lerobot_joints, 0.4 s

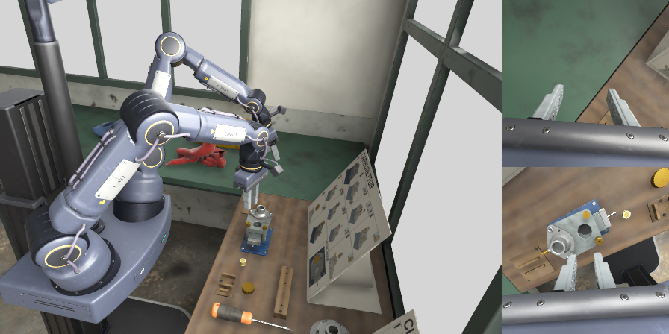R joints -43 52 4 75 -19 67 -102, 428 140 147, 3 0 -100, -38 -93 -1, 24. L joints 55 13 35 104 136 -42 -146, 447 455 159, 32 21 -93, 55 -84 0, 63. Torso joints 455. Base. Camera 564 -691 757, -14 85 -50, 98 20 5
{"right_j1.pos": -43.5, "right_j2.pos": 51.9, "right_j3.pos": 3.7, "right_j4.pos": 75.3, "right_j5.pos": -19.4, "right_j6.pos": 67.5, "right_j7.pos": -102.2, "right_grip.pos": 22, "left_j1.pos": 54.6, "left_j2.pos": 12.6, "left_j3.pos": 34.7, "left_j4.pos": 103.9, "left_j5.pos": 136.3, "left_j6.pos": -42.1, "left_j7.pos": -145.6, "left_grip.pos": 57, "t1.pos": 454.9, "forward.pos": 0.0, "left.pos": 0.0, "turn_left.pos": 0.0}

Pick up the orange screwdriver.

{"right_j1.pos": -46.3, "right_j2.pos": 44.1, "right_j3.pos": -10.7, "right_j4.pos": 91.0, "right_j5.pos": -13.8, "right_j6.pos": 54.7, "right_j7.pos": -67.6, "right_grip.pos": 49, "left_j1.pos": 54.6, "left_j2.pos": 12.5, "left_j3.pos": 34.7, "left_j4.pos": 103.8, "left_j5.pos": 136.5, "left_j6.pos": -42.2, "left_j7.pos": -145.7, "left_grip.pos": 57, "t1.pos": 454.0, "forward.pos": 0.0, "left.pos": 0.0, "turn_left.pos": 0.0}
